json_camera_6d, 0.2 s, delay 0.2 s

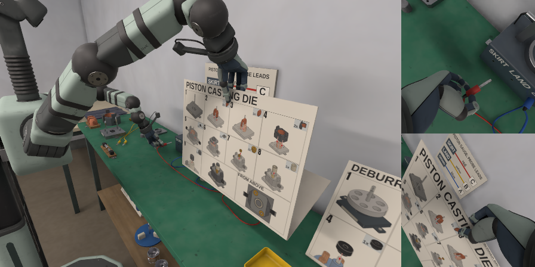R 74 -90 549, 5 91 42, 62 -36 70, 0, tips 13 32 104, 18 42 106, 3 39 103, -10 36 101. L -196 71 1152, 72 67 -16, 22 -44 -87, 3, tips 15 -27 90, 16 -48 91, 5 -38 53, -8 -37 46. Base. Camera 570, 0 -93 -38
{"right": {"position": [0.074, -0.090, 0.549], "rotation": [-0.786, -0.221, 0.578, 0.616, -0.358, 0.701], "gripper": 0.000, "thumb": [0.013, 0.032, 0.104], "index": [0.018, 0.042, 0.106], "middle": [0.003, 0.039, 0.103], "ring": [-0.010, 0.036, 0.101]}, "left": {"position": [-0.196, 0.071, 1.152], "rotation": [0.654, -0.596, 0.465, 0.219, -0.439, -0.871], "gripper": 0.003, "thumb": [0.015, -0.027, 0.090], "index": [0.016, -0.048, 0.091], "middle": [0.005, -0.038, 0.053], "ring": [-0.008, -0.037, 0.046]}, "base": [0.000, 0.000, 0.000]}

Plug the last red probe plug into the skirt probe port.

{"right": {"position": [0.074, -0.091, 0.548], "rotation": [-0.786, -0.219, 0.578, 0.616, -0.360, 0.701], "gripper": 0.000, "thumb": [0.017, 0.072, 0.078], "index": [0.014, 0.019, 0.093], "middle": [0.004, 0.027, 0.094], "ring": [-0.009, 0.031, 0.098]}, "left": {"position": [-0.178, 0.086, 1.183], "rotation": [0.491, -0.560, 0.667, 0.437, -0.504, -0.745], "gripper": 0.000, "thumb": [0.017, -0.035, 0.086], "index": [0.016, -0.041, 0.087], "middle": [0.005, -0.038, 0.052], "ring": [-0.008, -0.037, 0.046]}, "base": [0.000, 0.000, 0.000]}
